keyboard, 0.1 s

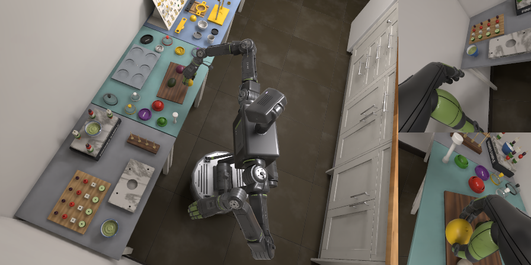R 121 1501 1058, 1 100 0, -71 1 -71, 44, tips 15 17 124, 24 76 125, 7 76 125, -10 41 56, -22 41 51. L 169 1206 183, 0 100 1, 98 0 18, 96, tips 15 12 123, 21 -106 124, 4 -106 125, -13 -107 122, -28 -104 102. Base. Camera 1593, 11 91 41, 99 -12 0

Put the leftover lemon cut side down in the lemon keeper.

R> d1 x15
